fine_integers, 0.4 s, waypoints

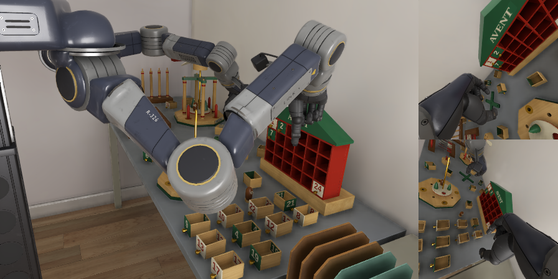R 483 -357 313, 0 0 -100, 71 71 0, 22, tips 15 21 124, 15 73 126, 7 43 74, -10 40 66, -21 39 59. L 568 3 255, -2 42 -91, -100 -5 0, 23, tips 15 -20 124, 15 -74 125, 6 -43 74, -10 -40 66, -21 -39 59. Base. Camera -48 -844 568, 49 79 -37, 86 -52 4
48271,-35679,31283,11974,28990,-41,2228,1484,2082,12421,1500,7300,12562,655,4322,7376,-973,4023,6573,-2145,3880,5925,56793,252,25456,-20367,19324,4513,2336,1523,-2042,12444,1537,-7414,12542,614,-4343,7449,-980,-3986,6606,-2136,-3934,5920,0,0,0

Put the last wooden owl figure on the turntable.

48273,-35773,31249,11975,28995,-28,2250,1495,2091,12423,1554,7291,12483,652,4331,7397,-978,4018,6545,-2122,3882,5929,56791,162,25454,-20361,19318,4525,2321,1512,-2092,12443,1531,-7419,12539,607,-4333,7417,-984,-3970,6601,-2111,-3936,5923,-1036,-10878,651
